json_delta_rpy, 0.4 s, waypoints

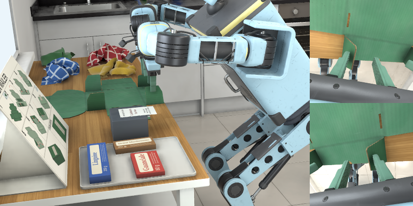R 410 -169 72, 1 28 -96, -1 -96 -28, 51. L 411 -7 71, 0 -27 -96, -1 -96 27, 50. Base. Camera 668 1635 570, -15 -93 -33, -98 18 -5

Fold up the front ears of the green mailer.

{"right": {"position": {"x": 0.9, "y": 22.6, "z": -29.3}, "rotation": {"roll": 5.9, "pitch": 0.0, "yaw": 0.0}}, "left": {"position": {"x": 0.5, "y": -22.5, "z": -30.8}, "rotation": {"roll": -5.8, "pitch": 0.2, "yaw": 0.0}}}
